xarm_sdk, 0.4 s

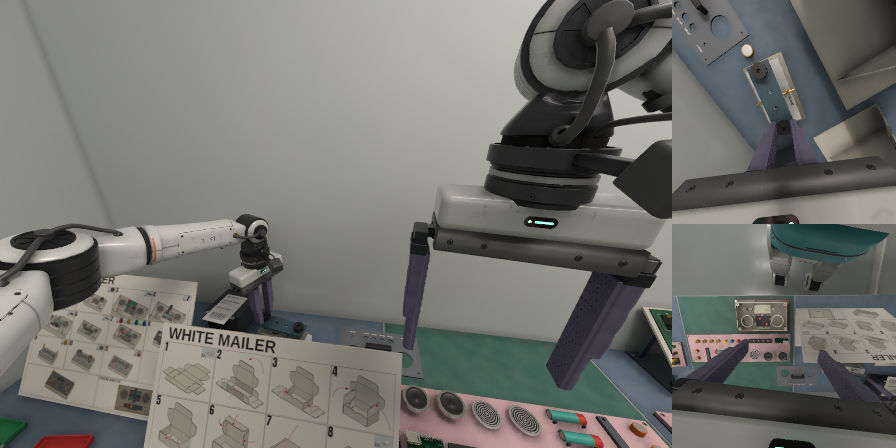R 368 -63 1179, 0 0 -100, 0 100 0, 128. L 573 364 917, 0 0 -100, -96 27 0, 24. Base. Camera 159 28 1390, 88 28 -38, 30 -95 0
right.set_servo_cartesian([367.6, -62.9, 1178.9, 179.8, 0.0, 179.9])
right.set_gripper_position(850)
left.set_servo_cartesian([573.1, 363.6, 917.1, 179.9, 0.1, -105.6])
left.set_gripper_position(161)
base.move(0.0, 0.0, 0.0)

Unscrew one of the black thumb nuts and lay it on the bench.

right.set_servo_cartesian([367.2, -63.3, 1178.9, 179.8, 0.0, 179.9])
left.set_servo_cartesian([573.1, 363.6, 920.1, 179.9, 0.1, -58.1])
left.set_gripper_position(0)
base.move(-0.2, 0.0, 0.0)
